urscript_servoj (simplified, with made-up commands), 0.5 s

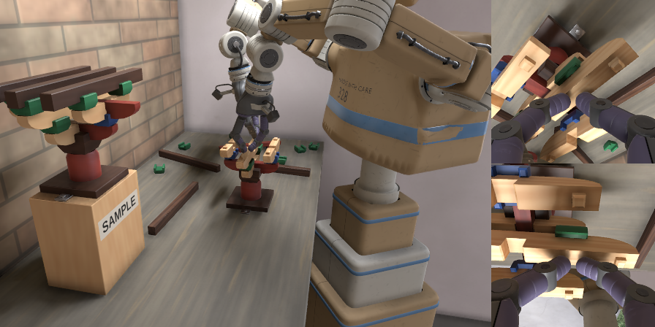R joints 121 11 -108 94 -69 41 -64, 347 -92 177, -22 13 -97, -50 -87 0, 4, tips 0 -10 146, 0 10 146. L joints 117 4 -100 90 -66 21 15, 399 7 176, 6 -25 -97, 97 24 0, 4, tips 0 11 146, 0 -10 147. Torso joints 430. Base. Camera 673 848 487, -28 -88 -37, -95 30 1
right: servoj([2.1189, 0.1951, -1.8790, 1.6377, -1.2068, 0.7187, -1.1242])
right: rq_move(247)
right: set_thumb([0.000, -0.010, 0.146])
right: set_index([0.000, 0.010, 0.146])
left: servoj([2.0443, 0.0765, -1.7469, 1.5705, -1.1540, 0.3696, 0.2696])
left: rq_move(247)
left: set_thumb([0.000, 0.011, 0.146])
left: set_index([0.000, -0.010, 0.147])
set_torso([0.430])
set_base([0.000, 0.000, 0.0000])

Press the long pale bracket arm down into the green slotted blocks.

right: servoj([2.0877, 0.1868, -1.8970, 1.6253, -1.1942, 0.6956, -1.1333])
right: rq_move(248)
right: set_thumb([0.000, -0.011, 0.146])
right: set_index([0.000, 0.009, 0.146])
left: servoj([2.0139, 0.0756, -1.7651, 1.5633, -1.1383, 0.3490, 0.2556])
set_torso([0.429])
set_base([0.000, 0.000, -0.0002])
